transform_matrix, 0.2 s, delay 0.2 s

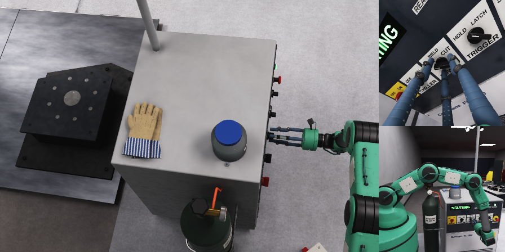R 733 -281 794, 70 71 0, 71 -70 0, 44. Camera 179 316 2698, 39 -15 -91, -57 -81 -11
matrix: 0.000 0.712 0.703 0.733 0.004 -0.703 0.712 -0.281 1.000 0.003 -0.003 0.794; gripper: 0.044

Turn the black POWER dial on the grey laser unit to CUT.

matrix: 0.000 0.711 0.704 0.733 0.004 -0.704 0.711 -0.281 1.000 0.003 -0.003 0.794; gripper: 0.012
